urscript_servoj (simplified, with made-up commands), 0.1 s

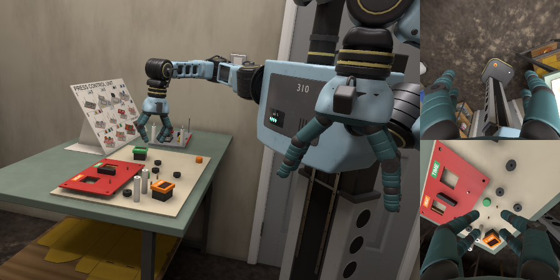R joints 80 102 -79 131 -87 85 32, 338 -378 950, 7 5 -100, -100 7 -7, 34, tips 19 -25 131, 19 25 131, -19 25 131, -19 -25 131. L joints 129 85 -96 133 -64 111 -9, 301 300 1091, 0 0 -100, 48 -88 0, 112, tips 19 66 131, 19 -66 131, -19 -66 131, -19 66 131. Torso joints 671. Base. Camera 631 542 1237, -46 -84 -28, -88 46 9
right: servoj([1.3965, 1.7852, -1.3718, 2.2832, -1.5162, 1.4775, 0.5653])
right: rq_move(178)
right: set_thumb([0.019, -0.025, 0.131])
right: set_index([0.019, 0.025, 0.131])
right: set_middle([-0.019, 0.025, 0.131])
right: set_ring([-0.019, -0.025, 0.131])
left: servoj([2.2574, 1.4878, -1.6716, 2.3224, -1.1087, 1.9438, -0.1536])
left: rq_move(0)
left: set_thumb([0.019, 0.066, 0.131])
left: set_index([0.019, -0.066, 0.131])
left: set_middle([-0.019, -0.066, 0.131])
left: set_ring([-0.019, 0.066, 0.131])
set_torso([0.671])
set_base([0.000, 0.000, 0.0000])

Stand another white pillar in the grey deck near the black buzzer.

right: servoj([1.3682, 1.5252, -1.3520, 2.2711, -1.5652, 1.5376, 0.4897])
right: set_index([0.019, 0.026, 0.131])
right: set_middle([-0.019, 0.024, 0.131])
left: servoj([2.2573, 1.4886, -1.6717, 2.3219, -1.1081, 1.9440, -0.1544])
set_base([0.000, 0.000, -0.0002])
